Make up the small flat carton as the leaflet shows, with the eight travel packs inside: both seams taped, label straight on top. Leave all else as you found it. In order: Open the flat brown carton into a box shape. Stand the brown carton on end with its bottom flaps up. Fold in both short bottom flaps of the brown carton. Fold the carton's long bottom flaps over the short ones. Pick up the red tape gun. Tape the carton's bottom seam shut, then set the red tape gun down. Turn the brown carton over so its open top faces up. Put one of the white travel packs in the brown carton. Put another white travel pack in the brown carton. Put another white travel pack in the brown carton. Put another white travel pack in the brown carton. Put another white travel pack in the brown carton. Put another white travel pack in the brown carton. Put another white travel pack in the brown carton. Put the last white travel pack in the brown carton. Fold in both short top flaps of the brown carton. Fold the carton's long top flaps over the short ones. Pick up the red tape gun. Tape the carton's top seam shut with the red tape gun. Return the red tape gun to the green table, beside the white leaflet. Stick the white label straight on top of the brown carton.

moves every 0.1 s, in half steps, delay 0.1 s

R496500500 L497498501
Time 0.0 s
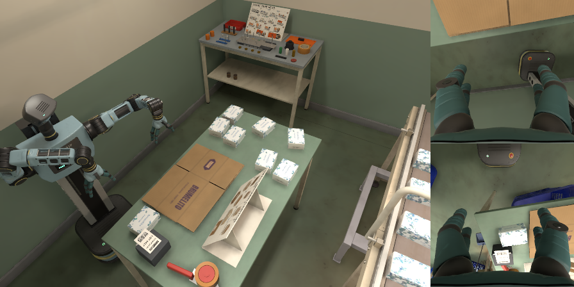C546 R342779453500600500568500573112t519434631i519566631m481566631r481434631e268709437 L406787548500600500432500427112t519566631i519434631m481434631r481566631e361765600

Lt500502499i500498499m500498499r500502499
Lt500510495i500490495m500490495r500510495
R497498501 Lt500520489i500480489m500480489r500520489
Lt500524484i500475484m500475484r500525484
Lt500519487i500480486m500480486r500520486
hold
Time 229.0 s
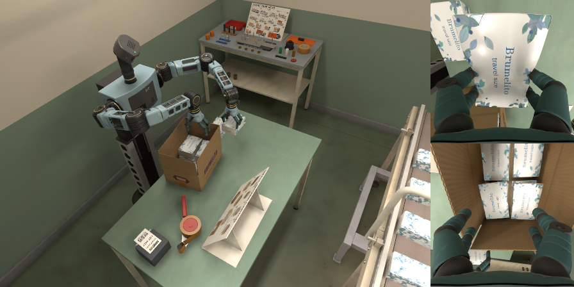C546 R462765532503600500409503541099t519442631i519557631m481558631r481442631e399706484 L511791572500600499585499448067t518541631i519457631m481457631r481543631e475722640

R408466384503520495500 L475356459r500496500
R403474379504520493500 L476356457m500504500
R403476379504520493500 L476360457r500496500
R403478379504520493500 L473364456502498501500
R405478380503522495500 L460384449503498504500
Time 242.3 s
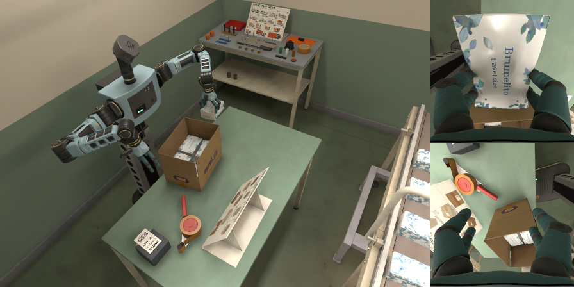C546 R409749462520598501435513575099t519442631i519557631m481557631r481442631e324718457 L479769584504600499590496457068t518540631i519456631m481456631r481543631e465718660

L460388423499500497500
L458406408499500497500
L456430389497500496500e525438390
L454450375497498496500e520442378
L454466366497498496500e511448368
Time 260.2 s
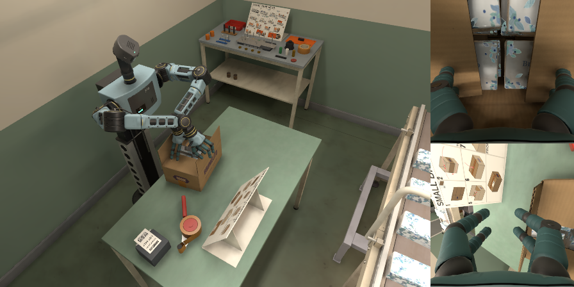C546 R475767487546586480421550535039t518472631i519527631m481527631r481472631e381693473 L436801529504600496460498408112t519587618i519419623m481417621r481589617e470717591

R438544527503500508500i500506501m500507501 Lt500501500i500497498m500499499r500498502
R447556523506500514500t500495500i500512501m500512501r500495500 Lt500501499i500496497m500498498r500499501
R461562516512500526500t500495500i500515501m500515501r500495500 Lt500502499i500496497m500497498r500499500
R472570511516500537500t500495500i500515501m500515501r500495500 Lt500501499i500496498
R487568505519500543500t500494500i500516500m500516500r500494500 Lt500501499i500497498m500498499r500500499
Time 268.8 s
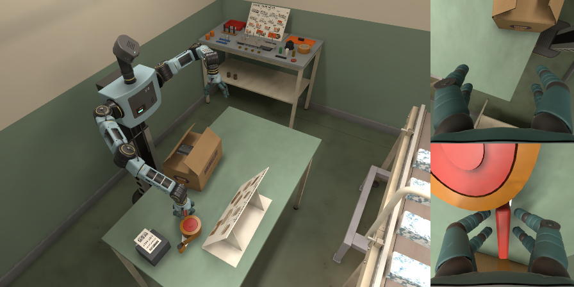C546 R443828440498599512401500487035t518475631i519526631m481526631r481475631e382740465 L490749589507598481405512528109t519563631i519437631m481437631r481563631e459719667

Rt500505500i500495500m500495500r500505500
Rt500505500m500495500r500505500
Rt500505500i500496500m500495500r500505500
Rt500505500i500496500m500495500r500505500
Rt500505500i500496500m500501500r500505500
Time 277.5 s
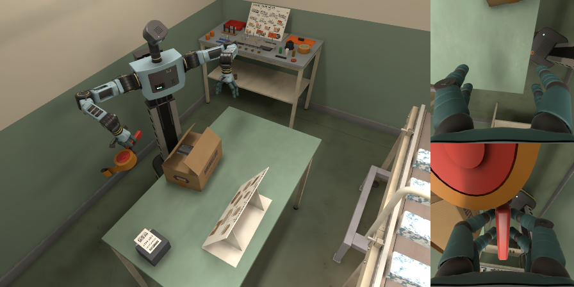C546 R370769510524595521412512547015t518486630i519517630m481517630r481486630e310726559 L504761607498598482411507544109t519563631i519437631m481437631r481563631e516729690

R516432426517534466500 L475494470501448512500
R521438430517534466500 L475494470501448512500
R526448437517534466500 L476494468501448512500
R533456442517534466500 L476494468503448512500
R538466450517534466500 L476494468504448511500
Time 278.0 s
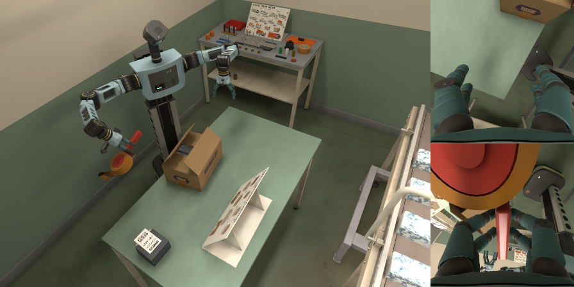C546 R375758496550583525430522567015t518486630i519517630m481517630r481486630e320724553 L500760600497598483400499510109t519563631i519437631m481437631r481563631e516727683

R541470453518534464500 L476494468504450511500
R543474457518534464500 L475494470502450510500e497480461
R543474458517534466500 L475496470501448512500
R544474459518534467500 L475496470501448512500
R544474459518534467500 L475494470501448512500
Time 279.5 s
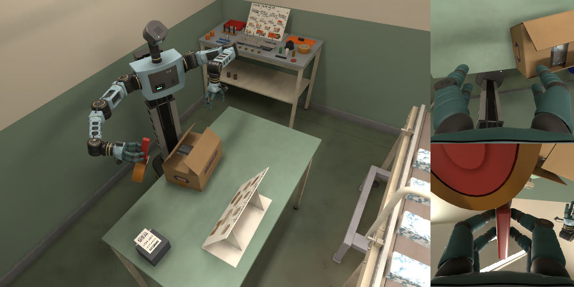C546 R403743468598520493505509600015t518486630i519517630m481517630r481486630e332735547 L485758580492598484446482418109t519563631i519437631m481437631r481563631e512718661

R547474463519534465500 L475494470501448512500
R549476464521534466500 L476494471501448512500
R550482466521534466500 L476494471502448510500
R551492469521534466500 L476494471502448510500
R559526480519534465500 L476494468502448510500
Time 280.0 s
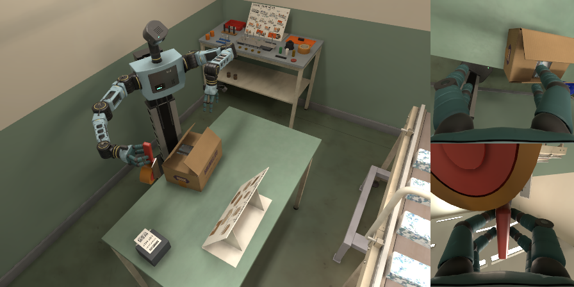C546 R412739459596499473527490596015t518486630i519517630m481517630r481486630e332738547 L480757573491598483479481404109t519563631i519437631m481437631r481563631e510716654

R563556489518534467500 L476496468503450512500
R549558500514524476500 L476496468503450512500
L476496471503448512500
R510514507504506495500 L474494472501448512500
L474492472502448510500
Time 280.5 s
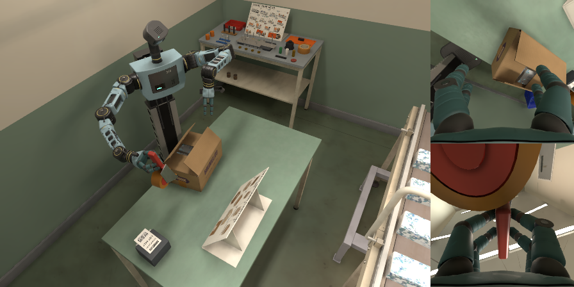C546 R420748457590488458538477589015t518486630i519517630m481517630r481486630e333747547 L476756566489598482512483402109t519563631i519437631m481437631r481563631e507714649

R501498507 L475492470502448510500
L475494470502448510500e476486468
L477494469501450512500e475486470
R502496505500500500500 L477494469501450512500
L476492471501448512500
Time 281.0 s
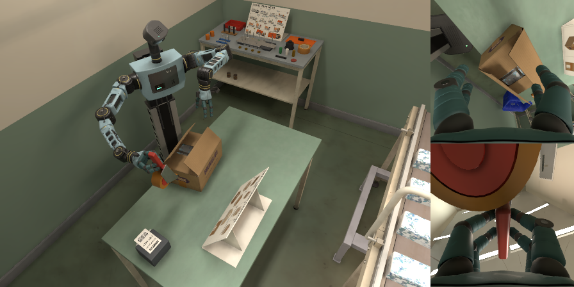C546 R421748457590488458539476589015t518486630i519517630m481517630r481486630e333747547 L470755559489597480549488414109t519563631i519437631m481437631r481563631e502711642

L475494470503448512500
L475494470504448511500
L475494470504448511500
L475494470502448510500
L476496471501450512500
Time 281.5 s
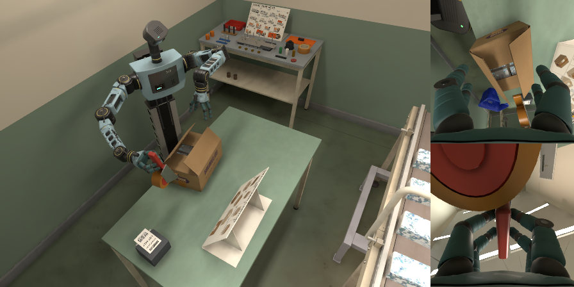C546 R421748457590488458539476589015t518486630i519517630m481517630r481486630e333747547 L465754552489597479577495437109t519563631i519437631m481437631r481563631e496710636

R500496504500500500500 L477506473501452512500
L480520477502456510500
Rt500528485i500456465 L486558484501468507500
L493586492
L496578498
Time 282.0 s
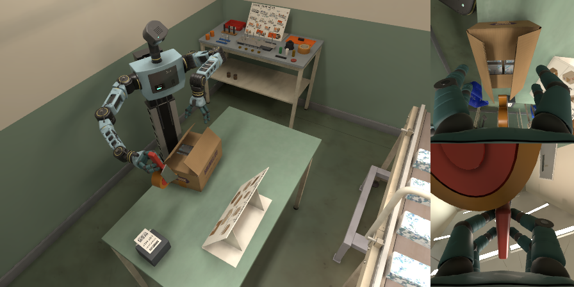C546 R420748457590488458539476589015t518486630i519517630m481517630r481486630e333747547 L462761547489597477591500459109t519563631i519437631m481437631r481563631e494711632

hold
R501494507 L500518504
hold
hold
hold
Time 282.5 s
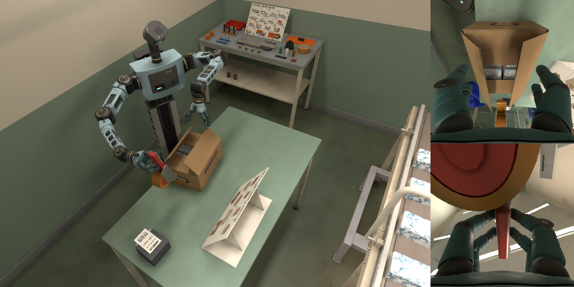C546 R420748457590488458539476589015t518486630i519517630m481517630r481486630e333747547 L462767546489597477592500460109t519563631i519437631m481437631r481563631e495714632

hold
hold
R503494508 L502498505
hold
L502498505
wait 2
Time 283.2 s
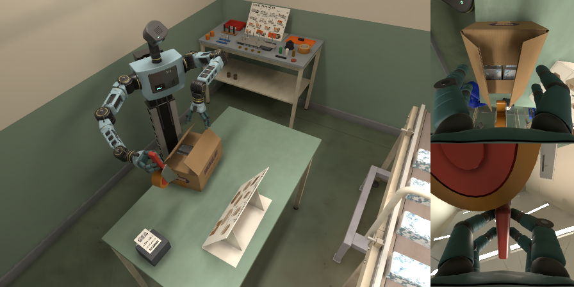C546 R421748457590488457539476589015t518486630i519517630m481517630r481486630e332747547 L462767546489597477592500460109t519563631i519437631m481437631r481563631e495714632

R502514505503500499500 L502524505
R502532505505502498500 L502548505
R499548506508502497500 L504568506
R498554504509502495500 L505574504
R497556505509502495500 L505576504498502499500
R497558505509502495500 L505576504
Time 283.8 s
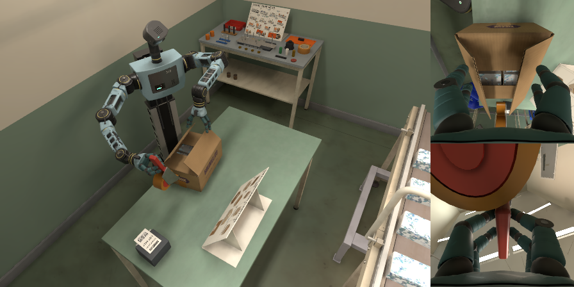C546 R421754457589489456539472588015t518486630i519517630m481517630r481486630e333750548 L462776547489597477592501460109t519563631i519437631m481437631r481563631e496717631

R499558506509502495500 L505576504e501526489
R502554505508500497500 L505574504500502500500e499528488
R502538505505500498500 L503568504i500503501
R501522507 L503558504t500499501i500505502
R509508522503500499500 L503550504
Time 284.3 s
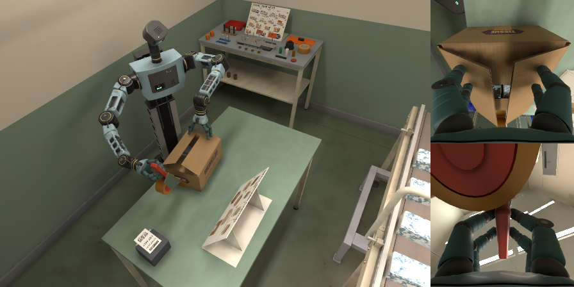C546 R420766457589489455539466586015t518486630i519517630m481517630r481486630e335756548 L463791547489597477591500459112t519564630i519433629m481437631r481563631e497723630

R518504540504500497500 L500546504i500507502
R525502554505500498500e469508509 L500538504t500499501i500506502
R526502560e464508514 Lt500499501
R525500554e472508511 Li500504502
R523498545504498497500t501530483i500459468m500456467e480508508
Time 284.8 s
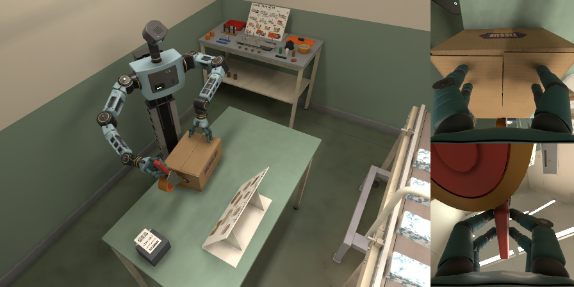C546 R423767464588489454539465585015t518484631i519515629m481517630r481486630e330758550 L463795547490597477591500459110t518564631i519437631m481437631r481563631e497724629

R520486532504498497500
R515472523504498497500t501533482i500462470 Lt501498501
R513460520503498499500
R512450517501498498500i500464472m500456468 Lt501498501
R510446516500498500500 Lt501497501
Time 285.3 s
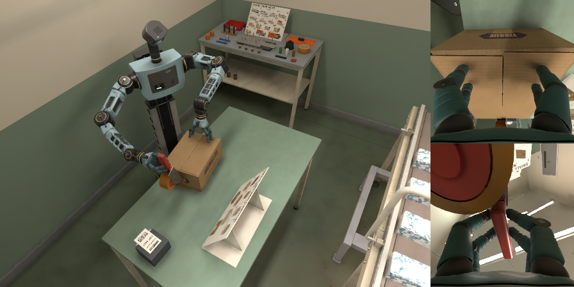C546 R425764470588489455540467586015t517480631i519511629m481517630r481486630e326757551 L463795547490597478591500459110t518564631i519437631m481437631r481563631e496725629

R511446519500498500500
R513452524497498501500
R516460530492498503500 Lt501497500
R518468536488498505500 Li500504502
R521472539486498506500
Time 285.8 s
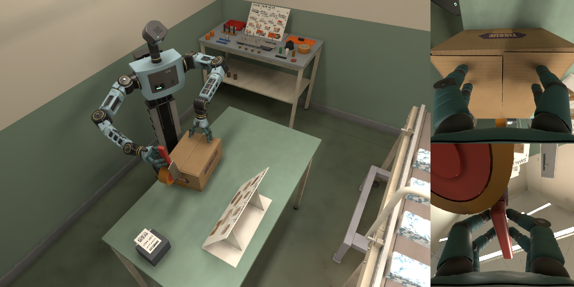C546 R427755473589489455541475588015t517481631i519511629m481517630r481486630e324755551 L463795547490597478591500458110t518563631i519436631m481437631r481563631e496725629

R521474539486498506500
R520478541484498506500
R520478541484498506500 Li500505502
R521482544483498507500 Lt501498502
R523484545483498507500t502534481i499464473m499456468r499542467
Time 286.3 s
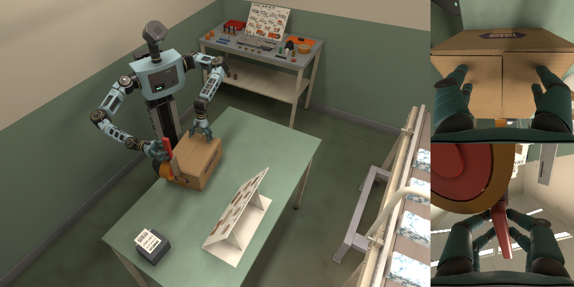C546 R430751480590488457542490590015t517481631i519512629m481517630r481486630e322756553 L463795547489597478591500458110t518563630i519436631m481437631r481563631e496725629

R523486545483498507500 Li500505502
R524490543483498507500
R524492543483498507500 L503520504t501497501
R524494543483498507500
R523494545483498507500
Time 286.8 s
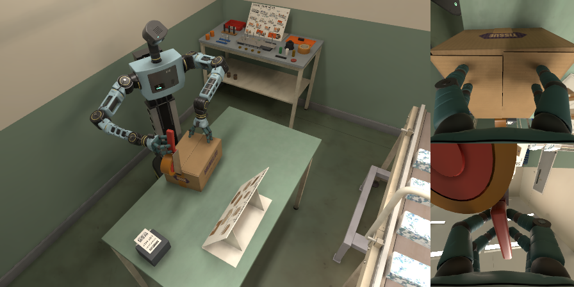C546 R433749487590488459542507591015t518481631i519512629m481517630r481486630e321758554 L463795547490597478591500458110t518563631i519437631m481437631r481563631e496725629

R523496545483500507500 Lt501497501
R523498545483500507500 Li500505501
R524500543483500507500
R522502542483498507500
R522504542483498507500
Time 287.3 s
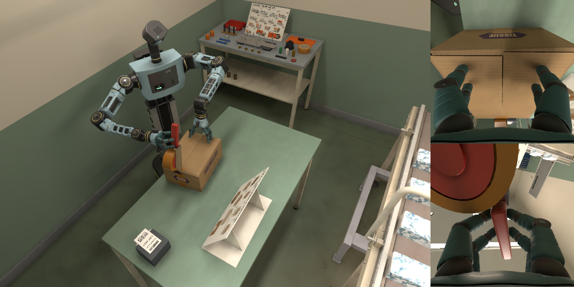C546 R437749495591488461541523588015t518481631i519512629m481517630r481486630e321761555 L463795547490597477591500458110t518563631i519437631m481437631r481563631e496725629

R522506542485498508500
R522506542485500508500
R524506543485500508500
R524508543488500507500 Lt501496501
R524508543490500506500
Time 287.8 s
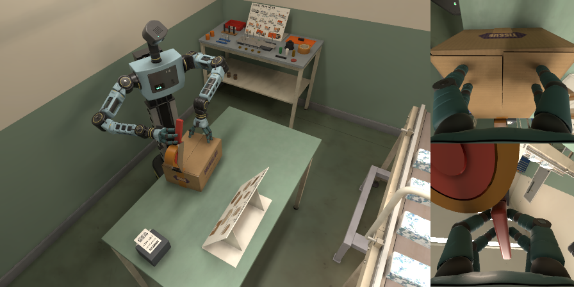C546 R440749502592489462539536585015t518482631i519512629m481517630r481486630e321763555 L463795547490597477591500458110t518563631i519437631m481437631r481563631e496725629

R523510540491500505500 Li500506502
R522510542492498503500
R525510550 Li500506503
R529508559499498502500
R535506566499500502500
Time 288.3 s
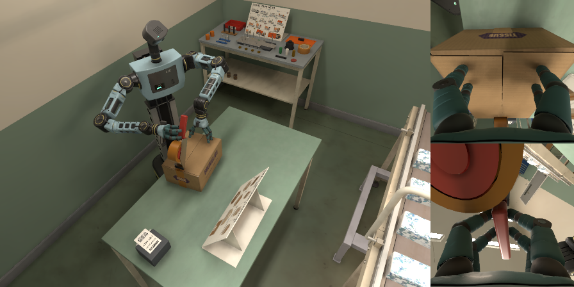C546 R444750510592489464537545581015t518482630i519513629m481517630r481486630e322767557 L463795547490597477591500459110t518563631i519436631m481437631r481563631e496725629

R534504568
R526504551i499462472m499456467r499542466e517530511
Ri499462472m499456467r499542466
Ri499462472m499456467r499542466
R505504504t501533481i499462472m499456467r499542466 Li500507502
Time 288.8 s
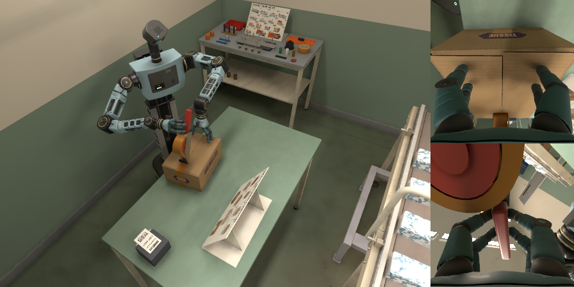C546 R449751521593489464537547580015t518482630i519513630m481517630r481486630e325772558 L463795547489597477591500458110t518563631i519436631m481437631r481563631e496725629

Ri499462472m499456467r499542466
Ri499462472m499456467r499542466
Rt501533482i499462473m499456468r499542467 L503516504t502496501
Ri499462473m499456468r499542467 L504498502
Ri499462472m499456467r499542466 L510480498497500501500i500507502
Ri499462472m499456467r499542466 L529474492489498508500
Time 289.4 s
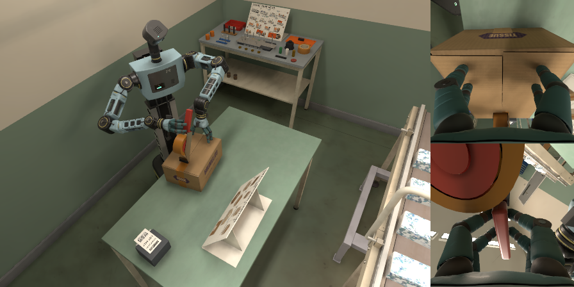C546 R449751521593489464537547580015t518482630i519513630m481517630r481486630e325772558 L463795547489597477591500458106t520561631i519439632m481437631r481563631e496724629

Ri499462472m499456467r499542466 L547474485480498517500
Ri499462472m499456467r499542466 L565484481471496524500t499502500i500497499
Ri499462472m499456467r499542466 L578494478466496528500t498503499i500495498
Ri499462472m499456467r499542466 L586500475464496529500i500495498
Ri499462472m499456467r499542466 L588502474463496531500
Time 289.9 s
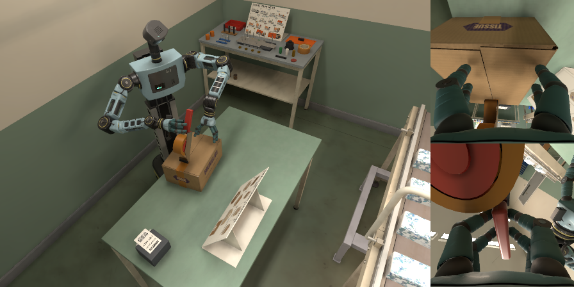C546 R449751521593489464537547580015t518482630i519513630m481517630r481486630e325772558 L475792542476589461591507459107t519562631i519439632m481437631r481563631e505729637

Ri499462472m499456467r499542466 L588504474463496531500t500501500
Ri499462472m499456467r499542466 L588506474461494530500i500499500
Ri499462472m499456467r499542466 L587506476461494530500
Ri499462472m499456467r499542466 L582510478461494530500
Ri498462472m499456467r499542466 L566520483469494523500
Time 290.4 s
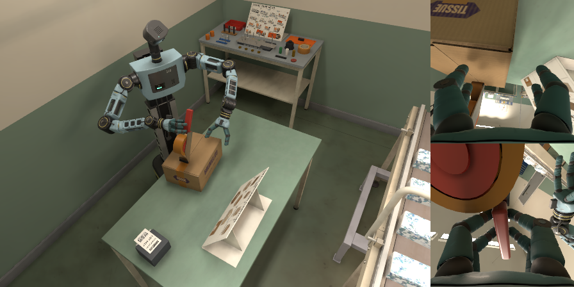C546 R449751521593489464537547580015t518482630i519513630m481517630r481486630e325772558 L489792537462572442590515459110t519563631i519437631m481437631r481563631e510740644

R502504505i498462472m499456467r499542466 L545532491474494516500
R511506523500500500500i498462472m499456467r499542466 L527540495481494511500
R520508545496500503500i498462472m499456467r499542466 L516540499485496508500
R527510562494500504500t501533481i498463473m499456467r499542466 L511530501
R532510571491500505500i498462473m499456467r499542466
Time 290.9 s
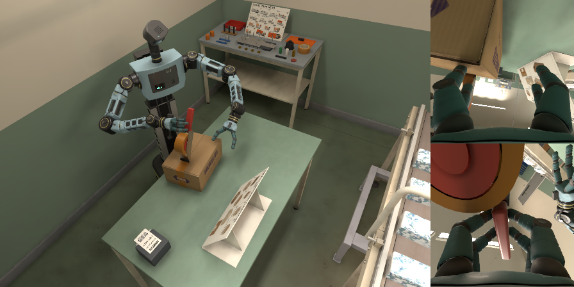C546 R452751527593489464536550579015t518482630i519513630m481517630r481486630e327774559 L497797534456557430589519460112t519563631i519433630m481437631r481563631e510752647

R536514578490500506500i498462472m499456467r499542466 L501520503497500496500i500505502
R538516581488500505500i498462472m499456467r499542466 Li500507503
R540518586488498505500i498462472m499456467r499542466 L498516504i500509503
R541520589488498505500i498462472m499456467r499542466 Li500510504
R540520591488498507500i498462473m499456467r499542466 Li500512504
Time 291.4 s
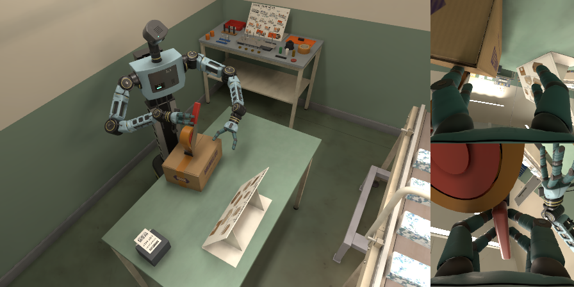C546 R459754543593490465534559573015t518482630i519513630m481517630r481486630e334781561 L498797534456556430589521461112t519563631i519431629m481437631r481563631e510753647

R542520592488500507500i498463473m498456467r499542466 Li500513504
R544522593488500507500i498463473m498456467r499542466 Li500514505
R545526595485500508500i498462473m498456467r499542466 Li500514505
R545530595482498509500i498463473m498456467r499542466 Li500515505
R546532598482498509500i498463473m498456467r498542466 Li500516505
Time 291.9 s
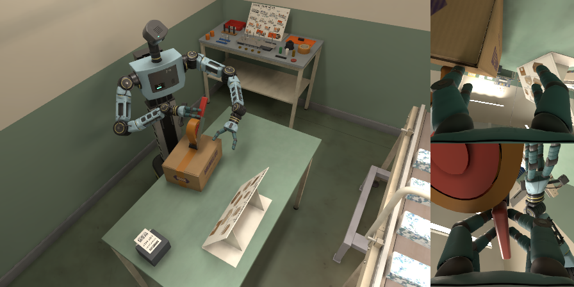C546 R466758559594491466531569566015t518482630i519513630m481517630r481486630e342786564 L498797534456556430589521460112t519563631i519432629m481437631r481563631e510753647

R546532598482498509500i498463473m498456467r498542466 Li500517505
R545534600482500509500i498463473m498456467r498542466 Li500518505
R545534595482500509500i498463473m498456467r498542466 L499516502497502492500i500519505
R542534592482498509500i498463473m498456467r498542466 Li500520506
R539534584482498509500i498463473m498456467r498542466 Li500520506
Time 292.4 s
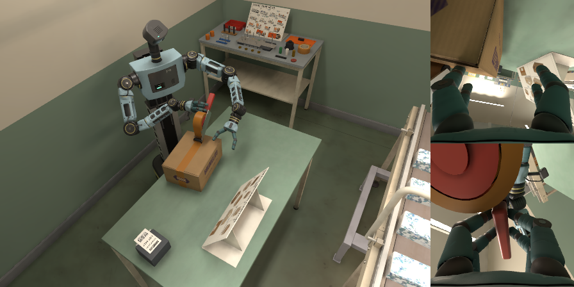C546 R476765579594492467525581552015t518482630i519513630m481517630r481486630e356793571 L498797534455556430589522460112t519563631i519433629m481437631r481563631e509753647

R536534580482498509500i498463473m498456467r498542466 Li500521506
R534532577482500509500i498463473m498456467r498542466 Li500522506
R533530574484500510500i498463473m498456467r498542466 Li500523506
R528518565488500505500i498463473m498456467r498542466
R525504554494498504500i498463473m498456467r498542466 Li500524506
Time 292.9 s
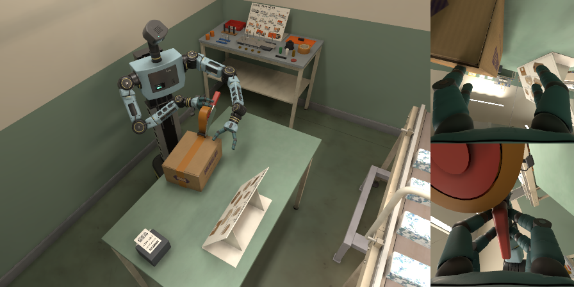C546 R482771593595494468519589541015t518482630i519513630m481517630r481486630e364795576 L498797534455555430589522460112t519563631i519433630m481437631r481563631e509753647

R521494544i498462473m498456467r498542466 Li500525506
R517488537i498462473m498456467r498542466
R512490526t501530483i498459470m498456467r498543466 Li500526506
R505496513t500527484i498456468m498455466r498542466 Li500527506
R499502497i498456468m498455465r498542466
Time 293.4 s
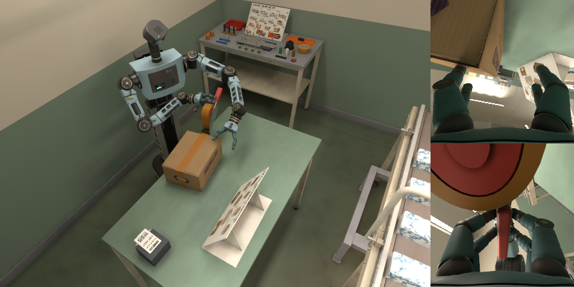C546 R486770602595495469518590540015t520487629i519518631m481517631r481486630e371796581 L498797534455555430589522460112t519563631i519434630m481437631r481563631e509753647

R493506483i498456468m498455465r498542466 Li500528505
R487504471497500501500i498456468m499455465r499542466 Li500528505
R484498463i498456468m499455465r499542466 Li500529505
R483492463495500502500i499456468m499455465r499542466
R485490466i499456468m499455465r499542466 Li500529505
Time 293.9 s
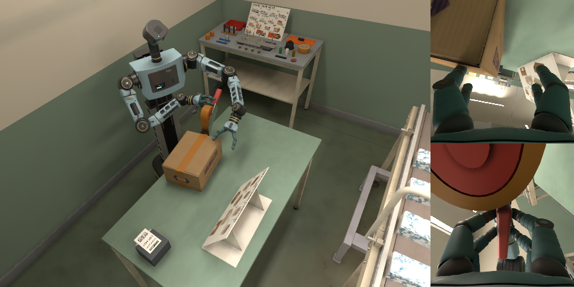C546 R484771597595495469518590540015t519487629i519518631m481517631r481486630e367795578 L497797534455555430589522460112t519563631i519435630m481437631r481563631e509753647

R490498475494500504500t500527485i499456468m499455466r499542466 Li500530505
R495510482i499454467m499455465r499542466
R497524488t499524486i499454467m499455465r499542466 Li500530505
R498536490492502503500i499453467m499455465r499542466
R499540493 Li500531505
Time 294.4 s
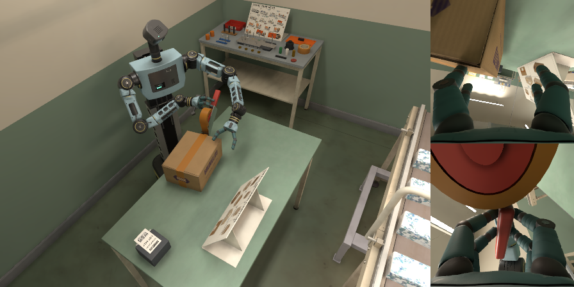C546 R482773595595495470518590540015t520489628i519520631m481517631r481486630e365795577 L497797535455555430589522460112t519563631i519435630m481437631r481563631e509753647

R499540493
R497530492494502504500
R495518487497502501500 Li500532505
R490496475508502497500
R485476462520502492500
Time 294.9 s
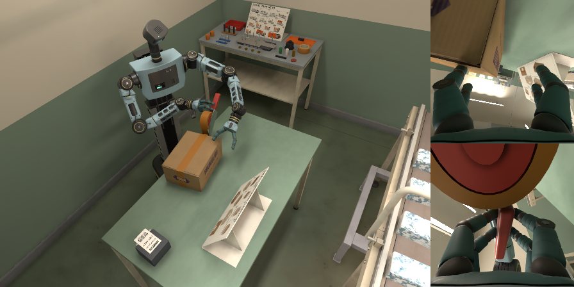C546 R482777594595494469519589542015t520489628i519520631m481516630r481486630e362797578 L497797535455555430589522460112t519563631i519435630m481437631r481563631e509753647

R481464453526502488500 Li500533505
R478458449531502486500t499523487i499453466m499455465r499543466
R477456447532502485500
R479454447532502485500 Li500534505
R481456453529502485500
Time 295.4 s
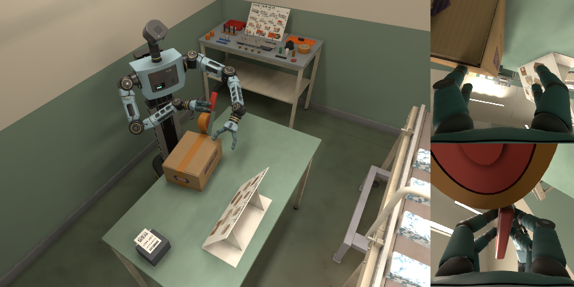C546 R478770585594492467528574562015t520489629i519520631m481517631r481486630e358797577 L497797535455555430589522460111t519563631i519436631m481437631r481563631e509753647

R483460458527502486500
R486472469518502491500
R492482480509500495500 Li500535505
R497492488
R499496493
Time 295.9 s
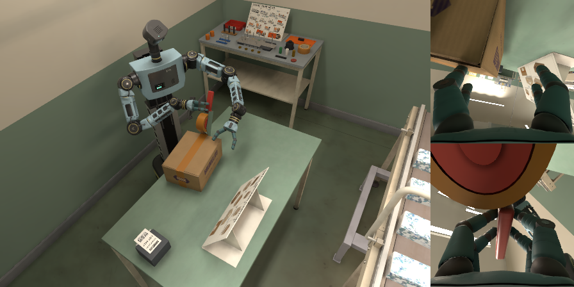C546 R476764580594491466532562572015t520489629i519520631m481517631r481486630e356797577 L497797535454555430589522460111t519563631i519436631m481437631r481563631e509753647

R503500499 Li500535505
R506504510492502503500
R515512532486502506500
R526522553480500510500t499523488i500453465r500542467 Li500536505
R534528568475500510500i500452463m500455465
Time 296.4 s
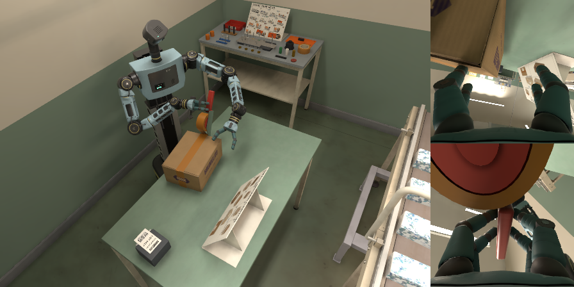C546 R477765582593491466532564570015t519488629i519519631m481517631r481486629e357797578 L497797535454555430589522460111t519563631i519436631m481437631r481563631e509753647

R536530576474500512500
R537532578473500514500t499525486i500453464
R535530575474500512500
R525522554480498508500
R514512531488498505500
